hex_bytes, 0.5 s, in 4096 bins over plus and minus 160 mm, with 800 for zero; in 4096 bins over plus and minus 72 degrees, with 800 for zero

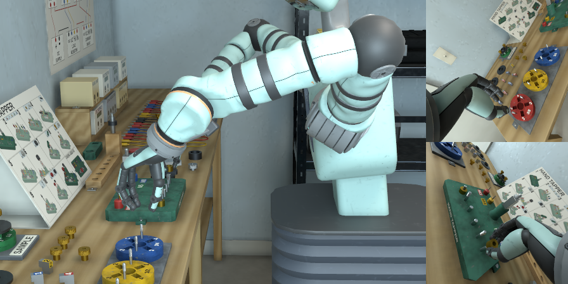R -125 543 1804, 0 100 0, -90 0 -44, 13, tips 13 25 104, 20 51 105, 5 51 105. L -122 400 1115, 0 100 0, 91 0 -40, 19, tips 13 -23 105, 20 -55 105, 5 -55 105. Base. Camera 617, 0 26 97, 100 1 0

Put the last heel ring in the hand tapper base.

7F77FF8577FA81C800FFF800800800800800800800800800800800800800800800C2A800800800800800800800800800800800800
